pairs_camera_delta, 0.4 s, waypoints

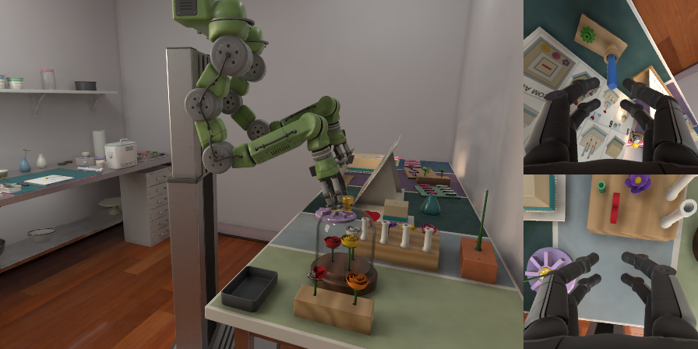R 246 86 1096, 36 92 16, -32 28 -91, 31, tips 18 -24 146, 18 23 147, -18 23 147, -18 -23 147. L 347 -55 1516, 28 90 33, -38 -22 90, 32, tips 18 24 146, 18 -24 146, -18 -23 147, -18 23 147. Base. Camera 437, 1 -98 -22

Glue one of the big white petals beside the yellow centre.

R: position x=+0 y=+0 z=+0 grip=+1 thumb thumb_x=+0 thumb_y=+0 thumb_z=+0 index index_x=+0 index_y=+1 index_z=+0 middle middle_x=+0 middle_y=+1 middle_z=+0 ring ring_x=+0 ring_y=-1 ring_z=+0 | L: position x=+0 y=-41 z=+7 rotation rx=-1.6 ry=-4.7 rz=-2.2 grip=-8 thumb thumb_x=+0 thumb_y=-4 thumb_z=-1 index index_x=+0 index_y=+6 index_z=-2 middle middle_x=+0 middle_y=+7 middle_z=-2 ring ring_x=+0 ring_y=-7 ring_z=-2 | base forward=+0 left=+0 turn_left=+0.0
